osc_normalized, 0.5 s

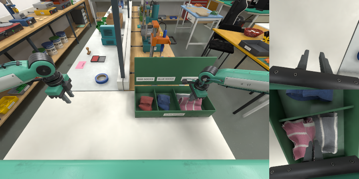R 527 -366 87, 2 0 -100, 100 0 2, 3. L 452 337 198, 1 0 -100, 100 0 1, 29. Base. Head 0 49. Camera 133 0 631, 66 0 -75, 0 -100 0

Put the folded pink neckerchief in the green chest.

[0.170, 0.002, -0.108, -0.015, -0.083, -0.008, 1.00, 0.000, 0.000, 0.000, 0.000, 0.000, 0.000, 0.47, 0.000, 0.000, 0.000, 0.000, 0.000]
